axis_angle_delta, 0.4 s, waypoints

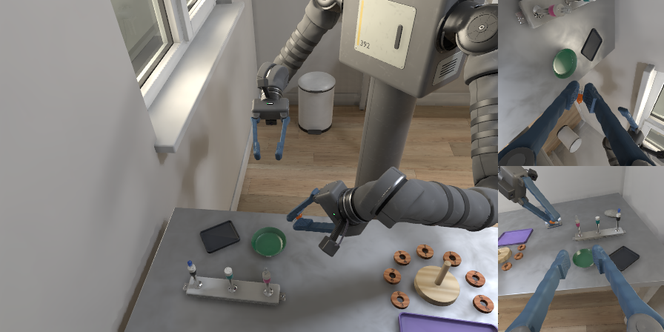R 517 29 989, 60 72 -35, 77 -64 0, 38. L 584 232 967, 24 -67 -70, 20 -68 71, 8. Camera 897 621 1583, -35 -65 -67, -83 54 -9

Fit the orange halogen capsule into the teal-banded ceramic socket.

right position: 0.0 0.0 0.0; rotation: 0.54 -0.03 0.84 0.1
left position: 5.9 -0.5 0.0; rotation: -0.23 0.68 0.69 29.4; gripper: 0.0
